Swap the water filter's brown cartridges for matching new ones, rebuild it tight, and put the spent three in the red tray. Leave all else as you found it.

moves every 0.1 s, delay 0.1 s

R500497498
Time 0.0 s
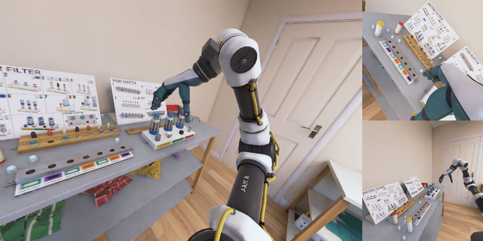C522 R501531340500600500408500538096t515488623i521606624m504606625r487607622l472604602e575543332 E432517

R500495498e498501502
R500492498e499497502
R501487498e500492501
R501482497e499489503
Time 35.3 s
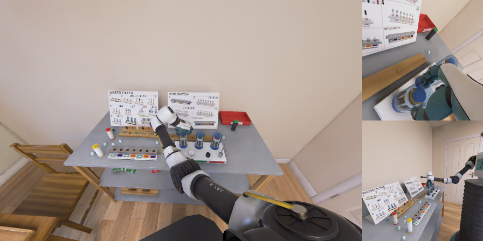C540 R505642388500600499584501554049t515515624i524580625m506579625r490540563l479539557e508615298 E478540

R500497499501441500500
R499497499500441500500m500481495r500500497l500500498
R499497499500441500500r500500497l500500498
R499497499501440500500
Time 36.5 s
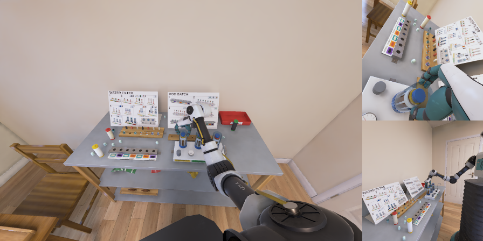C540 R505642387501600500401501516049t515515624i524579625m506578625r490541557l478541551e539611313 E478540

R499496498500456501500
R499496498500462500500
R499495498500470500500
R499495498500483500500
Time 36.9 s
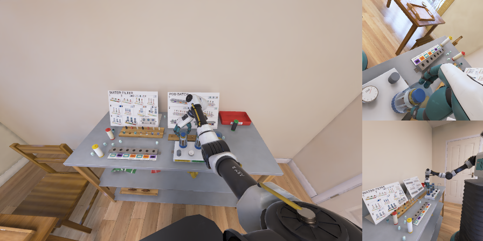C540 R505642387500600500409500458049t515515624i524579625m506578625r490543556l478541551e532595323 E478540

hold
hold
hold
R499496498t501521497i499489499m500490498
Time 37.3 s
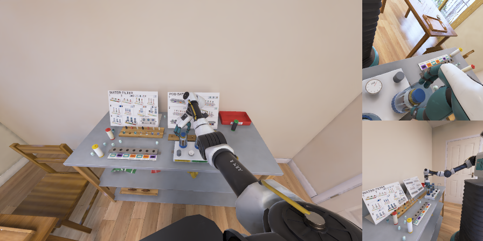C540 R505642387500600500414500449049t515515624i524579625m506578625r490543556l478541551e530593324 E478540

R499497498500501500500t500502500i500499500m500499500
R499498498t500498500i500502500m500502500
R500499498500504500500t500497500i500504500m500504500
R500499498500515500500t500493500i500507500m500507500r500499502l500499501
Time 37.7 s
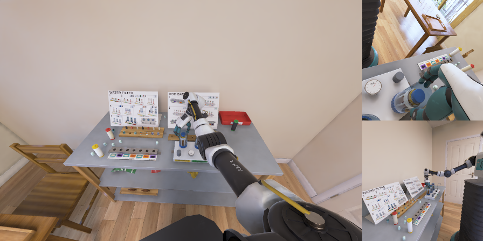C540 R505642388500600500413500451055t516511625i524581625m506581626r490543556l478541551e531594324 E478540

R500500498500527500500t500495500i500505500m500504500r500498504l500499503
R501500497500534500500t500498500i500501500r500497505l500499503
R501499498500541500500t499501500r500499506l501499505
R500499498500550500500t499502500
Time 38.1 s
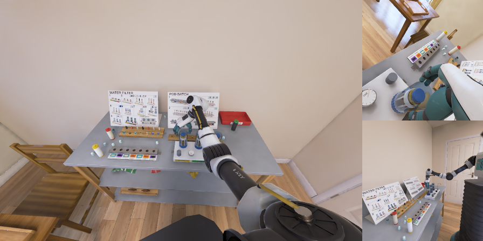C540 R505642388501600500400501492063t515507625i524585625m506585626r490540561l478540555e538608316 E478540

R499499498500557500500r500500504l500500503
R498498498500559500500t500501500l500500502
R498498498500559500500r500500502l500500502
R498498499500559500500
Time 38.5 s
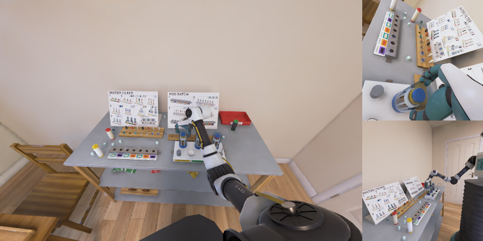C540 R505642388500600500424500565061t515509625i524585625m506585626r490540565l478540558e538622301 E478540

R499499499500559500500
R499499499500558499500
R499499499500559499500
R499499499500558499500
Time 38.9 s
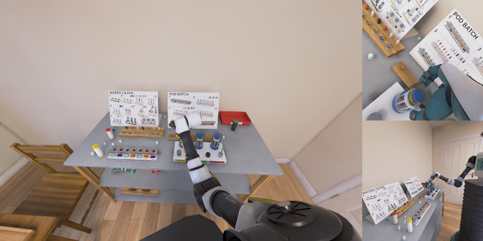C540 R505642388499600500494500600061t515509625i524585625m506585626r490541566l478540559e523625292 E478540

R499498499500559499500
R499498499499559498500
R498498499499559498500
R498498498499559499500
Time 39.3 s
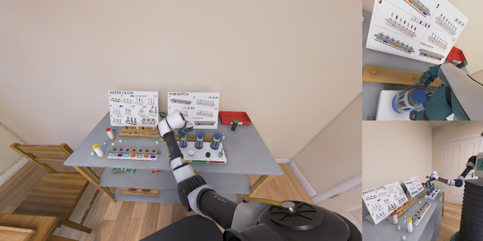C540 R505642388499600500568501574061t515509625i524585625m506585626r490541566l478540559e510618296 E478540

R499498498500557499500
R499498499500554499500
R500497499500544499500
R500496498500524500500
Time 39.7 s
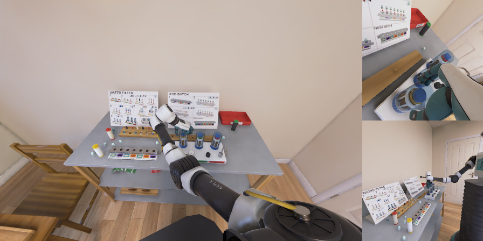C540 R505642388500600500599500511061t515509625i524585625m506585626r490541566l478540559e505602309 E478540

hold
hold
hold
Rt500504500i500495500m500495500
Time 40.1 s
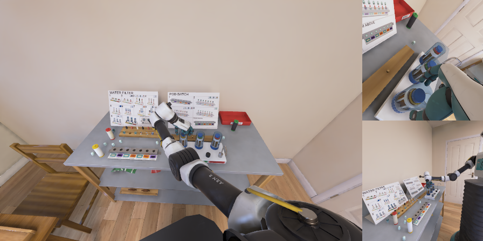C540 R505642387500600500600500504061t515509625i524585625m506585626r490541566l478540559e505601310 E478540

hold
R500499499500499500500t500504500i500495500m500495500
R500498499500495500500t500504500i500499500m500494500
R499498499500479500500t500501500m500499500
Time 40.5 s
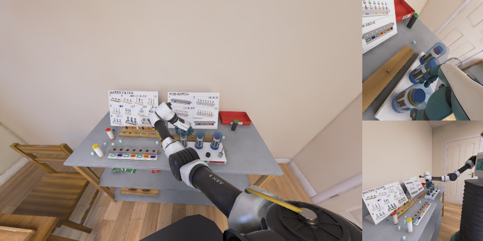C540 R505642388500600500600500506053t515512625i524580625m506580626r490541566l478540559e505601310 E478540

R499498499500462500500t501514498i499493499m500494498r500500499l500500499
R499498498500449500500t502527495i499486498m500488496r500500497l500500497
R499498498501444500500t503536491i498482497m500482495l501500497
R499497499501441500500t502534491r500500497
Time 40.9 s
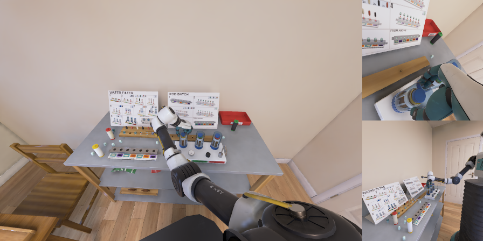C540 R505642388499600499578501562050t515515624i524579625m506579625r490541563l479540557e508615298 E478540

R500497499501441500500t502536490i498480496m500480494r500500497l501501498
R499497499500441500500l500500498
R499497499500442500500r500500497l500500498
R499497499501441500500r500500497l500500498
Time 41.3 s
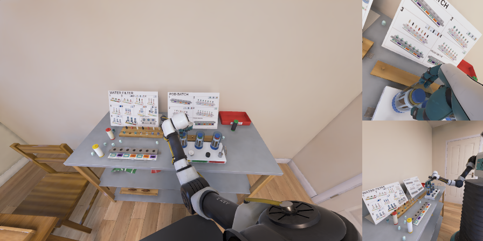C540 R505642388500600499510501599049t515515624i524579625m506579625r490540560l479540554e519624292 E478540

R499497499501441500500
R499496499500441500500m499481495r500501498l500501498
R499496499500441500500
R499496499500441501500
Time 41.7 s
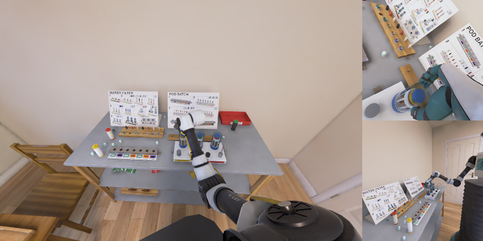C540 R505642388501600500435501576049t515514625i524578625m505578625r491541558l479541552e535623299 E478540

R499496499500441501500r499501498l500501499
R499496499499441501500
R499496499500441501500
R499495499500447501500
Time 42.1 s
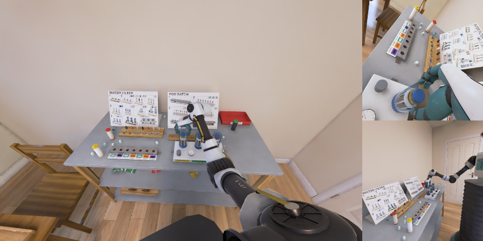C540 R505642388501600500400501507049t516514625i524578625m505578625r490542556l478542551e539611313 E478540

R500495499500455501500
R499496498499462500500
R499495498499469500500
R499495498499482500500t499536489r500501500
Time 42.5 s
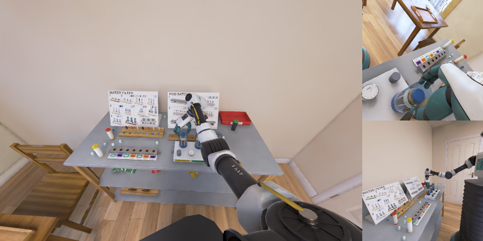C540 R505641388500600500411500454049t517514625i524579625m505578626r490542556l478542551e532595323 E478540

hold
hold
hold
R499496498t499521497i499489499m501490498
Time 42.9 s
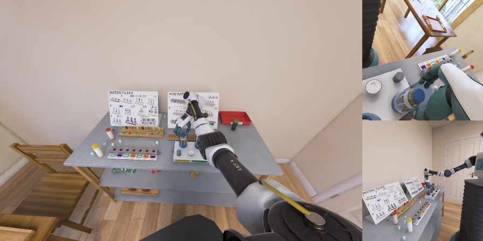C540 R505641388499600500414500449049t516515624i524579625m505578626r490543556l478542551e531593325 E478540

R499497498500501499500t500502500i500499500m500499500
Rt501498500i500502500m500502500
R500499498500504499500t500497500i500504500m499504500
R500499498499515500500t500493500i500507500m500507500r500499502l500499501
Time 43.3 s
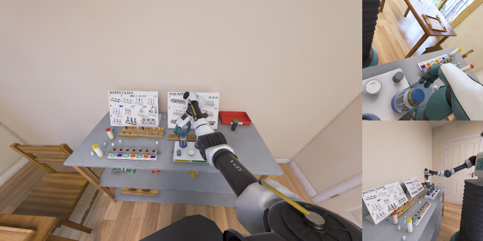C540 R505641388500600501413500451055t516511624i524581625m506581626r490543556l478542551e531594324 E478540

R500499498499527500500t499494500m500504500l501498503
R500499497500534500500t499498500i500501500m501502499r500498506l501498505
R500499497500541500500t499502500r500499504
R500499497500551500500
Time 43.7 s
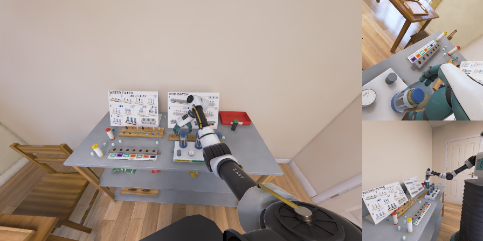C540 R505642387500600500400500492063t515507624i524585625m506585625r490541561l479540555e538608315 E478540

R499498498500558500500r500500502l500500502
R499498498500560500500
R498498499500560500500r500500502l500500502
R498498499500561500500r500500502l500500502
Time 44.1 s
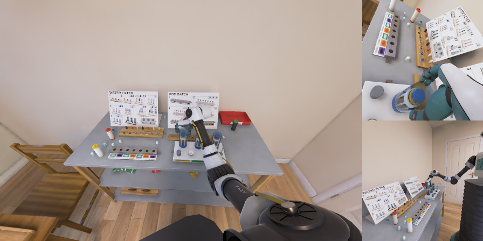C540 R505642388500600500425500566061t515509625i524585625m506585625r490541563l478539558e538622301 E478540

R498498499500561499500r500500502
R499499499500561499500m500499500r500500502
R499499499500561499500
R499499499500561499500
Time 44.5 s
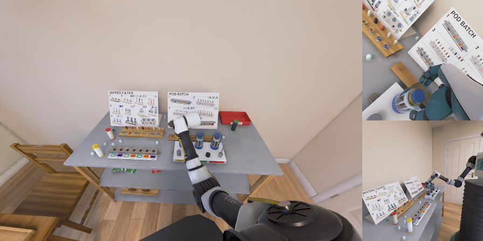C540 R505642388499600500499500600061t515509625i524585625m506584625r490541566l478539559e522625292 E478540

R499498499499560499500
R499498499499560499500
R499498499499561498500
R498498499499561498500
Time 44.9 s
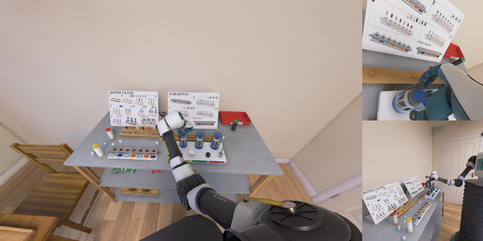C540 R505642388499600500573501569061t515509625i524585625m506584625r490541566l478539559e509617297 E478540

R499497498500547498500
R500496498500524499500
hold
hold
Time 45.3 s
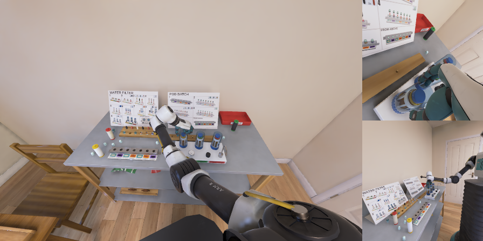C540 R506642387500600500595500533061t515509625i524585625m506584625r490541566l478539559e506609304 E478540

hold
Rt500505500i500495500m500495500
R498499499
R498499499500499500500i500495500m500495500
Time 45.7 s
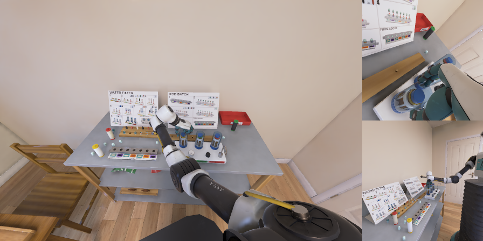C540 R505641388500600500594500533054t515512625i524581626m506581625r490541566l478539559e506609304 E478540

R499498499500495500500t500499500i500495500m500499500
R499498499500476500500t500506500i499497500m500497500
R499498499500455500500t501520497i499491499m500490498r500500498l501500498
R499498498501442500500t502534492i499485497m500484495r500500497
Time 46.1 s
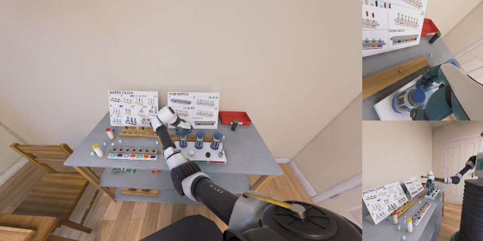C540 R505641388500600499581501559051t515514625i523579626m506580625r490541565l478539559e508614299 E478540

R500498498501440500500t503535491i499483497m500482495l501500497
R500497498500440500500t502536490i498481496m500480494r500500497
R500497499500440500500r500500497l501500498
R500497499500440500500l500500498
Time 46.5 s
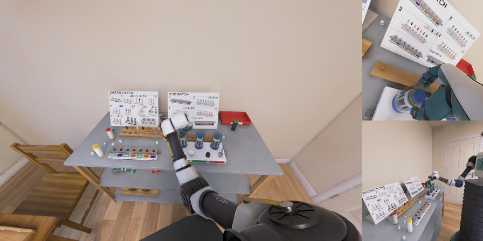C540 R505641388500600499511501599049t516515625i524578625m507579625r490540562l479540556e519624292 E478540

R500497499501440500500r500500497l500500498
R500496499500439501500
R500496499500438501500m499481495r500501497l500501498
R500496499500439501500
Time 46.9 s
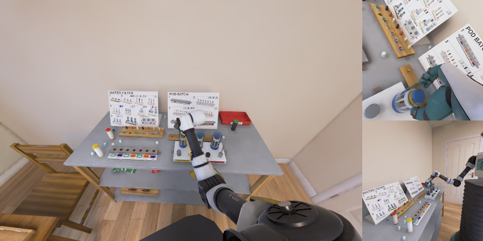C540 R505641388501600500435501576049t516515625i524578625m506579625r490541559l479540553e536623299 E478540

R500496499500439501500
R499496499500440500500r499501498l500501499
R499495500500444501500
R499495499499462501500
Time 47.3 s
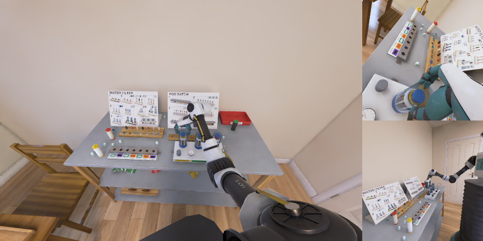C540 R504641388501600501400501506049t516515625i523578625m506578625r490542556l478541552e539611313 E478540

R500495499499483501500
hold
hold
hold
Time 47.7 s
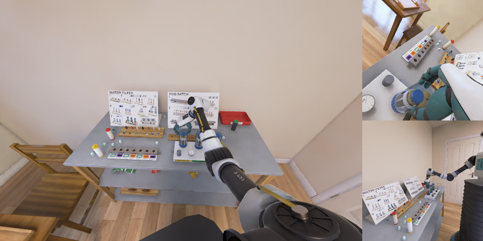C540 R505640387500600500400500490049t515515625i523578625m506579625r490542556l478541551e538607316 E478540

R499486499500507500500
R499473499500514500500
R500464499500518500500
R500464498500519500500t501536490i499482497r500501499l500500499
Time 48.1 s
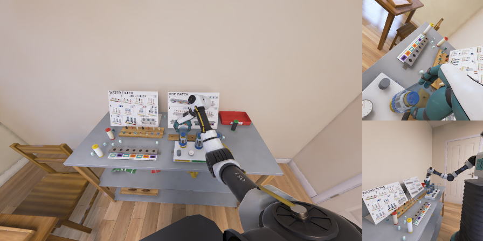C540 R505632387500600500400500505049t515515625i523578625m506579625r490542556l478541551e540609315 E478540

R500463498500519500500
R499462498500519500500
R499462499500519500500
R499461499500520500500
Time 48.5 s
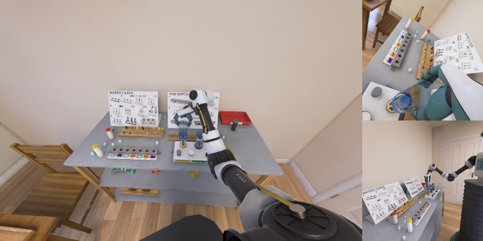C540 R505618388500600500405500531049t514515625i524578625m506579625r490543555l478541551e541609315 E478540

R502462499500520500500
R507464500500519500500
R521472504500518500500
R535481508500517499500
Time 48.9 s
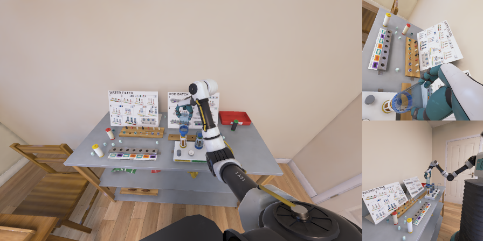C540 R509605388499600500417499555049t514515625i524578625m506579625r490543555l478541551e541607317 E478540

R548490512500514499500
R553496513500512500500
R555500514500511500500
R554500513500510500500
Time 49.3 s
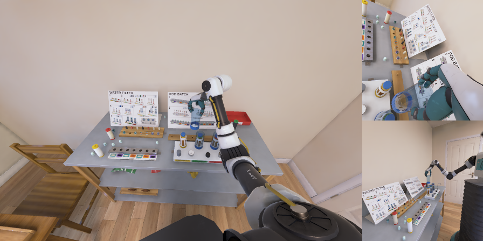C540 R528603394500600500428500569049t514515625i524578625m506579625r490543555l478541551e558603317 E478540

R555500513500510500500
R555500513500511500500
R555504513500511500500t503536489
R553508513501510500500
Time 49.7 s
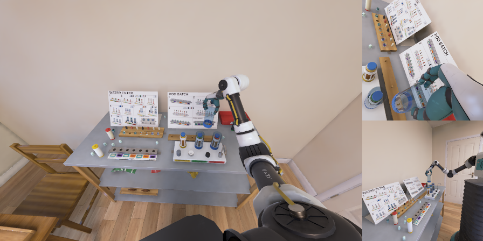C540 R550605400499600500439500579049t514515624i524578625m506579625r490543555l478541551e573598315 E478540

R551515512501510499500
R549522512500510499500
R545530511500509500500
R539535509501508500500
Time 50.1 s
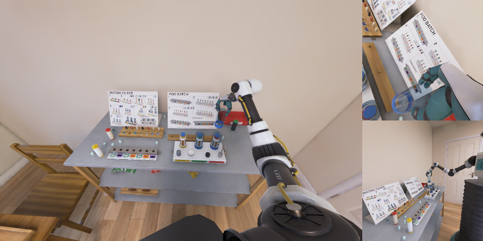C540 R570614406499600500450500586049t514515624i524578625m506579625r490543555l478541551e582595312 E478540

R533542507501506499500
R528546506500505499500
R519551504500504500500t504536490
R511551502
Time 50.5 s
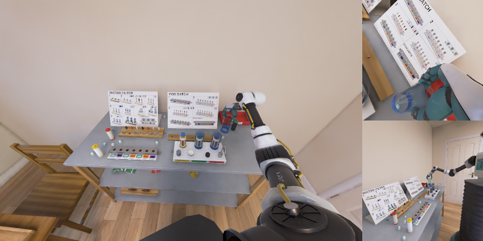C540 R582632409499600500456500590049t514515624i524578625m506579625r490543555l478541551e582597310 E478540

R504547499501501499500
R501539498
R499528498
R499519498
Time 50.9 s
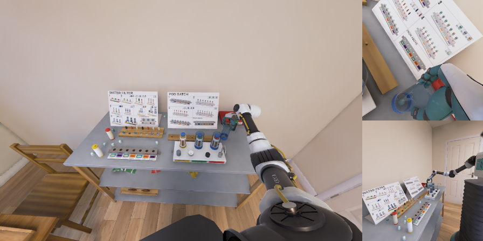C540 R583649409500600500457500590049t515515624i524578625m506579625r490543555l478541551e579601310 E478540

R499508498
hold
hold
hold
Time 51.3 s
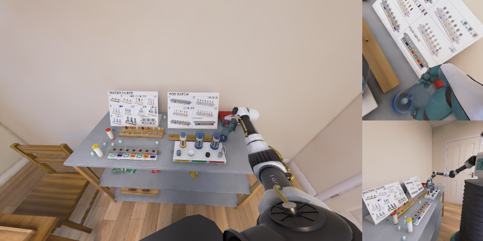C540 R583652409500600501457499590049t515515624i524578625m506579625r490543555l478541551e578602310 E478540

R499498499
hold
hold
hold
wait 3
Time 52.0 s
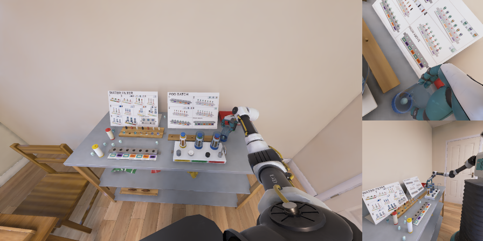C540 R583652409500600500457500590049t515515624i524578625m506579625r490543555l478541551e578602310 E478540

hold
Rt503535491i498483497
Rt501517498i499492499m500491498
R500499498t500499500i500501500m500500501
R500500498500499500500t500498500i500502500m500502500
R500497498t500497500i500505500m500505500
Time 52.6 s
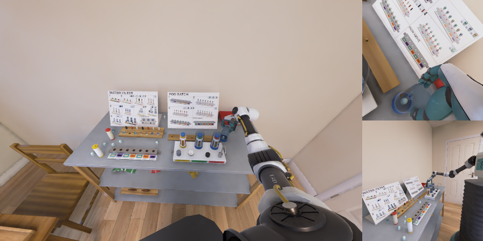C540 R583652409500600500457500590053t515512624i524579625m506580626r490543555l478541551e578601310 E478540

R499482498t500492500i500509500m500509500r500499502l501499502
R497465498500501500500t500494500i500507500m500507500r500499504l500499503
R490452496t500497500i500502500m500502500r500498507l501498506
R479452492500501500500t500501500r500500505l500500504
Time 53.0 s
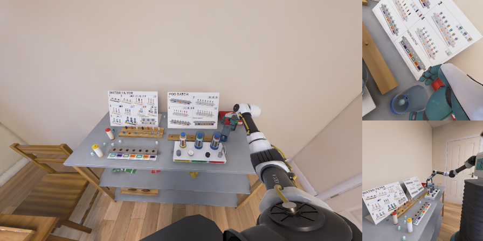C540 R582641409500600500457500590067t515506624i524587625m506588626r490541560l478540554e581600309 E478540

R464465488t500502500r500500503l501500502
R451480485r500500502l500500502
R444492484r500500502
R441497484r500500502
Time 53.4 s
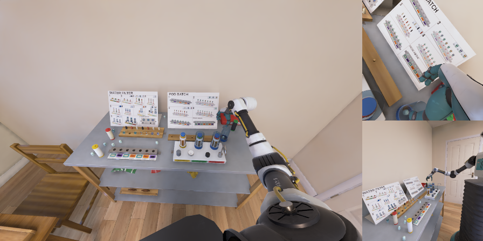C540 R565632404500600500457500591064t515507624i524586626m506586626r490541564l478540557e580605306 E478540

R442499484r500500502l501500502
R442499484
R443498484r500499501
R442498483r500499501
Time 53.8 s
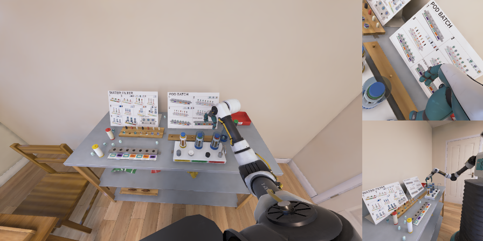C540 R543632398500600500458500591064t515508624i524586626m506586626r490541566l479540559e566615304 E478540

R443498483
R443498484
R443498484
R445498484
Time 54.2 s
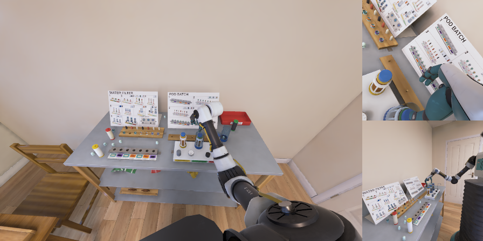C540 R521632392500600500458500591064t515508624i524586626m506586626r490540566l479540559e546621302 E478540

R451501485
R461503488
R479502493
R493500497
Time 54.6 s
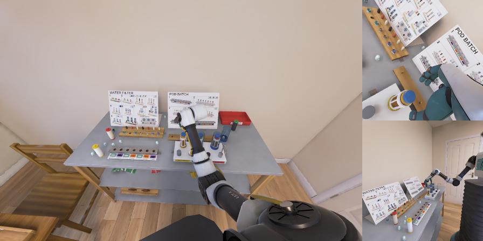C540 R505633388500600500457500591064t515508624i524586626m506586626r490540566l479540559e530623298 E478540

hold
R500499499
hold
hold
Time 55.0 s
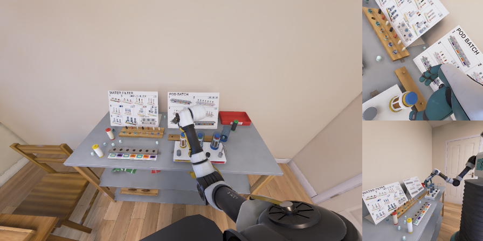C540 R505633388500600500457500591064t515508624i524586626m506586626r490540566l479540559e530623298 E478540

hold
hold
hold
R499510499t500506500i500494500m500494500
R499520498t500504500i500499500m500498499
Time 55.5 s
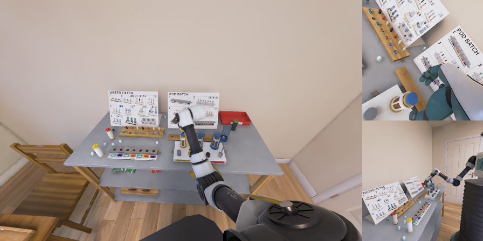C540 R505633388500600500457500590063t515508624i524586626m506586626r490540566l479540559e530623298 E478540

R499523498t501515499i499493500m500493499r500500498l500500499
R500516498t500504500i500495500m500495500r500501500l500499500
R500508499t500504500r500500501
Rt500501500m500499500r500500501
